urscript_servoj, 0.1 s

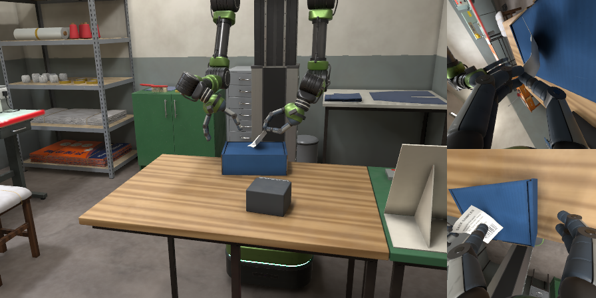R joints 5 16 84 59 -106 92, 544 -131 958, -4 30 -95, 12 -94 -31, 115, tips 0 -66 146, 12 66 146, -12 66 147. L joints -3 -1 102 20 -82 -96, 504 38 973, 9 -87 -48, 37 47 -80, 0, tips 0 4 145, 12 -5 145, -12 -4 146. Torso joints 739. Base. Camera 1974 222 1344, -93 -23 -30, -23 97 -2
servoj([0.0941, 0.2728, 1.4652, 1.0325, -1.8467, 1.5974]) # right
rq_move(22) # right
set_thumb([0.000, -0.066, 0.146]) # right
set_index([0.012, 0.066, 0.146]) # right
set_middle([-0.012, 0.066, 0.147]) # right
servoj([-0.0571, -0.0128, 1.7848, 0.3575, -1.4242, -1.6837]) # left
rq_move(255) # left
set_thumb([0.000, 0.004, 0.145]) # left
set_index([0.012, -0.005, 0.145]) # left
set_middle([-0.012, -0.004, 0.146]) # left
set_torso([0.739])
set_base([0.000, 0.000, 0.0000])

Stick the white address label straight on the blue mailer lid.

set_thumb([0.000, -0.067, 0.146]) # right
servoj([-0.0510, 0.1152, 1.6222, 0.4074, -1.4933, -1.8291]) # left
set_thumb([0.000, 0.001, 0.143]) # left
set_index([0.012, -0.004, 0.145]) # left
set_middle([-0.012, 0.000, 0.145]) # left
